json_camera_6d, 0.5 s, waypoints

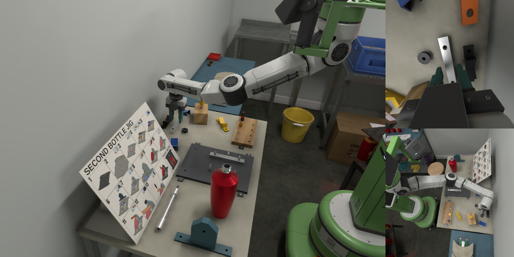R -84 -47 1391, -4 82 57, -95 -20 22, 36. Base. Camera 797, 4 -82 -57
{"arm": {"position": [-0.084, -0.047, 1.391], "rotation": [-0.296, 0.532, -0.793, -0.954, -0.200, 0.222], "gripper": 0.036}, "base": [0.000, 0.000, 0.000]}

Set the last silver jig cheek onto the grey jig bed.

{"arm": {"position": [-0.083, -0.025, 1.406], "rotation": [-0.298, 0.532, -0.793, -0.954, -0.203, 0.223], "gripper": 0.036}, "base": [0.000, 0.000, 0.000]}
